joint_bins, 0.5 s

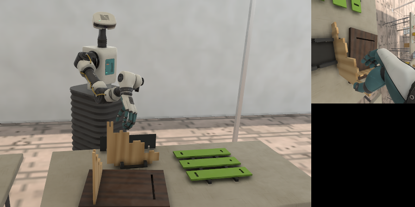R joints 57 14 67 -7 -100 -20, 594 -418 233, -30 -36 -88, 95 -6 -30, 61, tips 15 9 125, 21 85 126, 4 85 126, -13 84 122, -27 84 111. Torso joints 359. Base. Camera 1535 -1437 746, -57 77 -28, 80 60 5

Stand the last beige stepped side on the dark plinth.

125 127 127 127 133 131 161 128 128 128 128 128 128 128 128 128 128 128 128 128 128 128 128 128 128 128
